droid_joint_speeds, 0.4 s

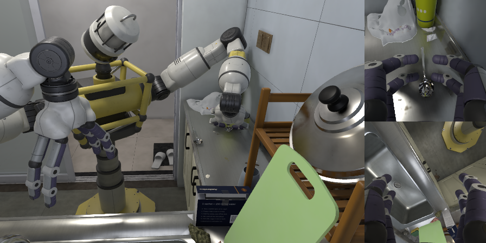R joints 118 42 -77 99 -66 115 128, 614 -308 192, 0 0 -100, -45 90 0, 202, tips 29 -117 235, 29 116 235, -29 116 235, -29 -116 235. L joints 146 42 -144 117 118 -113 -91, 443 565 26, -47 59 -66, 79 62 0, 36, tips 29 31 210, 29 -31 210, -29 -30 210, -29 30 210. Torso joints 327. Camera 1271 -437 678, -69 55 -46, 61 79 3

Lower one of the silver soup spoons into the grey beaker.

[0.00, 0.00, 0.00, 0.00, 0.00, 0.00, 0.00, 0.00, 0.000, 0.000, 0.000, 0.000, 0.000, 0.000, 0.000, 0.000, 0.000, 0.000, 0.000, 0.000, -0.02, -0.04, 0.03, -0.03, 0.02, 0.00, 0.00, 0.89, 0.000, -0.019, -0.008, 0.000, 0.027, -0.010, 0.000, 0.027, -0.011, 0.000, -0.026, -0.012, 0.000]
